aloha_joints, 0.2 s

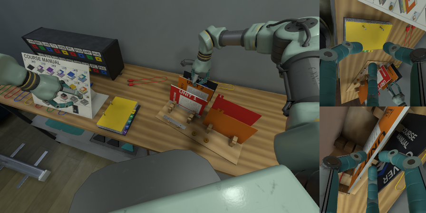R joints 101 39 -124 70 -95 80 -129, 592 -341 157, 0 0 -100, 67 -74 0, 24, tips 0 -20 146, 17 10 146, -18 10 146. L joints 82 58 -80 105 -115 80 36, 546 254 234, 30 -34 -89, 94 25 23, 40, tips 0 28 147, 24 -14 146, -24 -14 146. Torso joints 425. Base. Head -13 52. Camera 101 -17 653, 59 -14 -79, -23 -97 0
[1.439, 1.021, -1.394, 1.837, -2.008, 1.393, 0.624, 0.28, 0.000, 0.028, 0.147, 0.024, -0.014, 0.146, -0.024, -0.014, 0.146, 1.762, 0.681, -2.158, 1.230, -1.662, 1.405, -2.257, 0.17, 0.000, -0.020, 0.146, 0.017, 0.010, 0.146, -0.018, 0.010, 0.146, 0.425, 0.000, 0.000, 0.000, -0.228, 0.909]

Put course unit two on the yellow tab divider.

[1.439, 1.021, -1.393, 1.837, -2.008, 1.393, 0.624, 0.28, 0.000, 0.028, 0.147, 0.024, -0.014, 0.147, -0.024, -0.014, 0.147, 1.738, 0.679, -2.153, 1.225, -1.664, 1.382, -2.248, 0.17, 0.000, -0.020, 0.146, 0.017, 0.010, 0.146, -0.017, 0.010, 0.146, 0.425, 0.000, 0.000, 0.000, -0.227, 0.908]
